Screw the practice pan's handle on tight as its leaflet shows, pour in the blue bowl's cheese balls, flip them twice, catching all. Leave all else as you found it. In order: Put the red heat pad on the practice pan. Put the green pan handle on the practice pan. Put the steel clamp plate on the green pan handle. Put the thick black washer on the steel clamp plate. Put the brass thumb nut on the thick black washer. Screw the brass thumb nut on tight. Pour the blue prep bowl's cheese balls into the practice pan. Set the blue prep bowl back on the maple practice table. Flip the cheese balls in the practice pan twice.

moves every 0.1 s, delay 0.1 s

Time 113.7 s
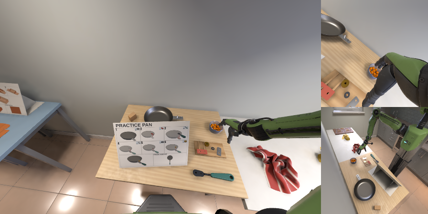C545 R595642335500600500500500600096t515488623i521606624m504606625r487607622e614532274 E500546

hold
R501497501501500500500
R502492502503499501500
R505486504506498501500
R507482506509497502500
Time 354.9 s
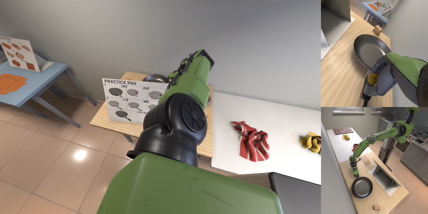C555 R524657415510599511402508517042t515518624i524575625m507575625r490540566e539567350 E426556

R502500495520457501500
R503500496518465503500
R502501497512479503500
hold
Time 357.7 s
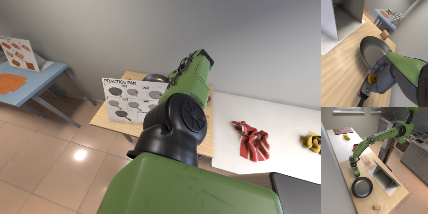C555 R524656415508600497411509544026t514525624i524566625m507566625r490542557e539566350 E426556

R503499503485540510500
R504500503485540513500
R504500502486536515500
R504501501488530516500
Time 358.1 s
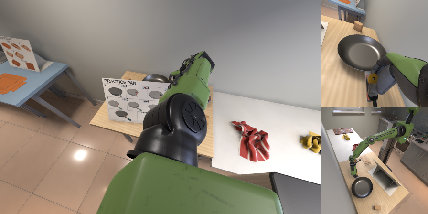C555 R525656416482596478444508582026t514525624i524566625m507566625r490542557e541569348 E426556

R503501501492522514500
R501500500496511507500
R499500500499503502500
hold
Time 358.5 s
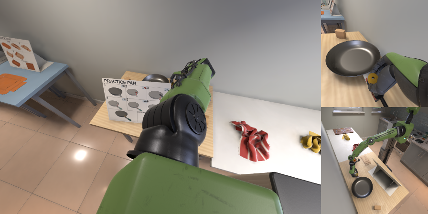C555 R525656416470592476455508589026t514525624i524566625m507566625r490542557e542573346 E426556

hold
Rt502504500i499498500m500499500
Rt500501500i500499500m499500500
Rt500499500i500501500m500502500
Rt500498500i500503500m500503500
Rt500497500i500505500m501504500
Rt501494500i500508500m500508500r500499502
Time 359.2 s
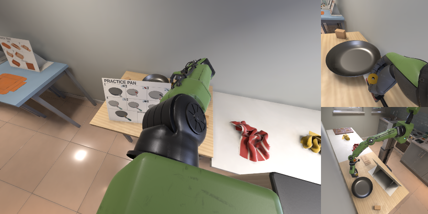C555 R525656416469592476455508589031t513522624i524569625m506568625r490542557e542573346 E426556

Rt501494500i500507500r500499505
Rt501497500r500499505
Rr500499506
hold
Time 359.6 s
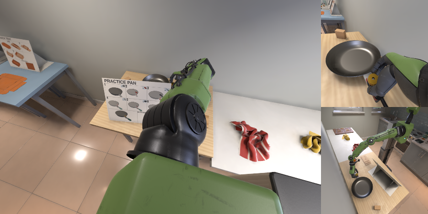C555 R525656416469592476455508589043t514517624i524575625m506575625r490541563e542573346 E426556

R500499499502495496500
R498499498507484489500r500500502
R495499497512472484500r500500501
R494499496515461482500
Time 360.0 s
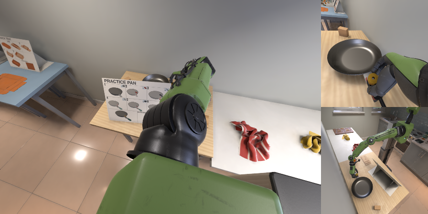C555 R525657416486597480439507579043t515518624i524576625m506575625r490540566e541570348 E426556

R495498497517455484500
R497498496518452488500
R499499496519451492500
R500500495520451495500
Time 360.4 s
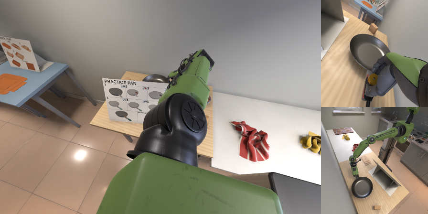C555 R524657415510599507404508526043t515518624i524576625m506575625r490540566e539566350 E426556

R501500495520455499500
R502500496519461502500
R503500497515471503500
R501501498508485502500
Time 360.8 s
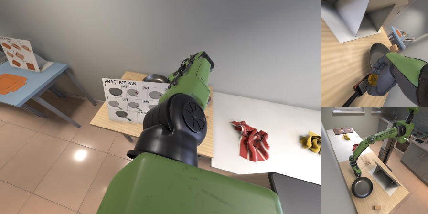C555 R524656415499594534403508476043t515518624i524576625m506575625r490540566e540570348 E426556

hold
hold
hold
hold
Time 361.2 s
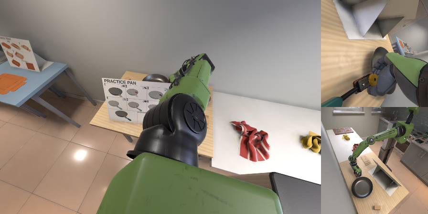C555 R524656415495593537405508469043t515518624i524576625m506575625r490540566e541570348 E426556

hold
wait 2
Rt500505500i500495500m500496500
hold
Rt500505500i500495500m500496500
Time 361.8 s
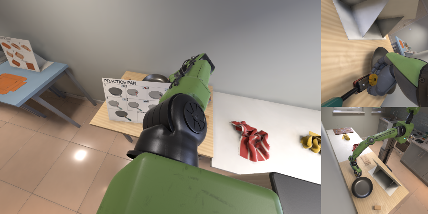C555 R524656415496593537405508469036t515521624i524572625m506572625r490540566e541570348 E426556

Rt500504500i500495500m500496500
Rt500504500i500495500m500496501
Rt500501500i500495500m500496501
Rt500499500i500495500m500496500
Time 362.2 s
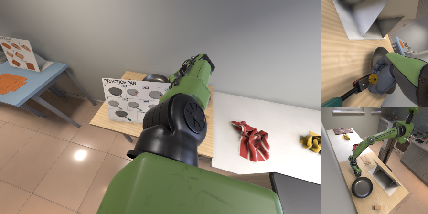C555 R524656415496593537405508469029t515523625i524567625m506568626r490540566e541570348 E426556

Ri500497500m500494500
Ri499500500m500494500
Rt501505499i499498499m500498499
Rt501511498i499496499m500498498r500500498
Rt501509499m500499498r500500497
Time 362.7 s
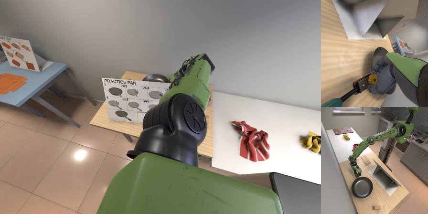C555 R524656415496593537405508469027t515523624i523565625m506565626r490540566e541570348 E426556

Rm500497498
Rt500508499r500500497
R500500500498504499500i500495499m500496499r500500497
R499499501493512498500
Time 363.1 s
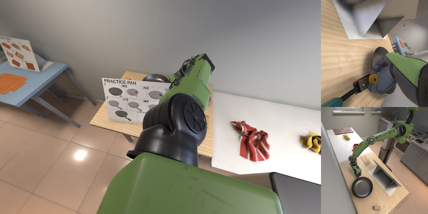C555 R524656415497593536405508471026t514524625i524565626m507566625r490540562e541569348 E426556

R498499502488523497500r500501497
R498499503484532498500
R499499504483538500500
R500499504483540502500t503508498r500501498
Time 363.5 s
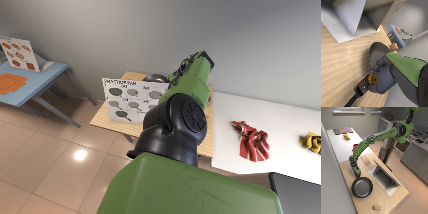C555 R524657415509598518400508504025t513524624i524564626m507566625r490541559e539567349 E426556

R501499504483541505500r500501498
R502499504484541507500t504508498i498495498m499495498r500501498
R503500504485540510500r500501498
R504500503485539513500t503509498i498494498
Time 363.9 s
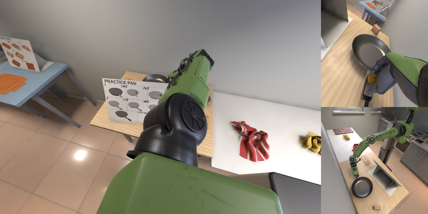C555 R524657415501599488422508562025t515525624i524565625m506565625r490543556e540567349 E426556

R505501502486536516500m500496499
R505501501488530517500t502510498
R504501501491521514500i499493498
R502500500496511507500
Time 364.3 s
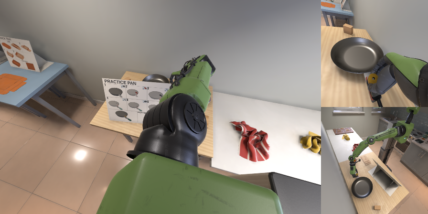C555 R525657416474594477451508587025t515525624i523565625m506565625r490543556e542573346 E426556

R500500500499503502500t501510498
hold
hold
R500499500
